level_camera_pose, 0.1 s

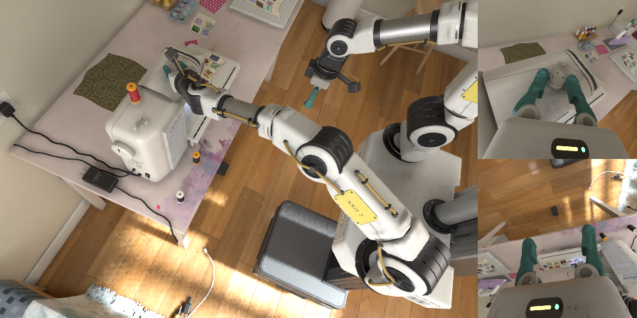R 285 634 521, 0 100 0, -39 0 -92, 72. L -107 651 583, -44 40 80, 88 0 48, 26. Camera 950, 11 90 43, 99 -12 0
R571658380500600500461500408072 L473663396456540580588500548026

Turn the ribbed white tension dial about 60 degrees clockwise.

R571659380500600500461500408072 L473662396456540580588500548038
